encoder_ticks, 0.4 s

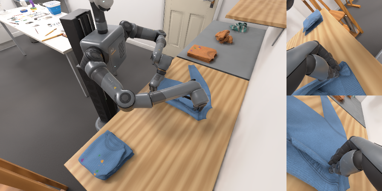R joints 59 41 -47 71 90 -66 -38, 685 -125 30, -1 0 -100, 37 93 0, 0, tips 15 39 125, 24 51 125, 6 52 126, -13 48 121. L joints 58 46 -64 123 88 -61 -27, 393 -55 29, 0 0 -100, 30 95 0, 0, tips 14 -40 124, 24 -49 123, 6 -54 126, -13 -47 121. Torso joints 563. Camera 561 -737 733, -23 64 -73, 95 31 -3
2722,2517,1509,2856,3073,1302,1613,0,15,39,125,24,51,125,6,52,126,-13,48,121,2706,2574,1314,3449,3044,1357,1744,0,14,-40,124,24,-49,123,6,-54,126,-13,-47,121,563

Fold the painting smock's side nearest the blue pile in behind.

2721,2515,1509,2854,3072,1304,1612,0,23,82,101,22,29,113,6,37,118,-13,48,121,2709,2564,1310,3446,3037,1358,1753,0,23,-81,102,22,-31,113,6,-38,118,-13,-48,121,563
